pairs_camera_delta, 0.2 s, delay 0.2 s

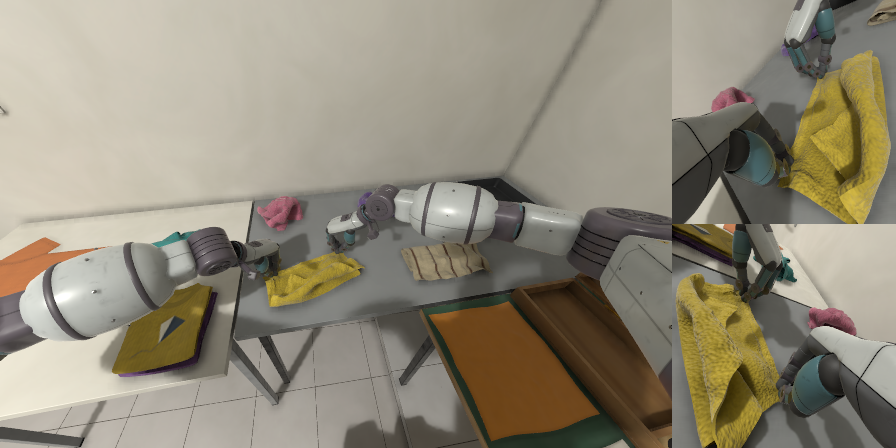R 16 89 786, -1 74 67, -93 -25 26, 0, tips 20 57 149, 28 68 154, 6 64 152. L -207 155 711, 0 74 68, -37 63 -69, 0, tips 21 -58 152, 31 -67 155, 6 -61 153. Base. Head -10 42. Camera 1415, 0 -74 -67

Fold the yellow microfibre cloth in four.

R: position x=+3 y=-36 z=-33 rotation rx=+0.5 ry=+1.9 rz=+1.3 thumb thumb_x=+5 thumb_y=+23 thumb_z=-11 index index_x=+1 index_y=-21 index_z=-9 middle middle_x=+1 middle_y=-7 middle_z=-3 | L: position x=+3 y=-38 z=-28 rotation rx=+0.1 ry=+1.0 rz=+1.3 grip=+1 thumb thumb_x=+4 thumb_y=-29 thumb_z=-14 index index_x=-2 index_y=+25 index_z=-11 middle middle_x=+1 middle_y=+9 middle_z=-5 | base forward=+0 left=+0 turn_left=+0.0 | head pan=-0.1 tilt=+0.0
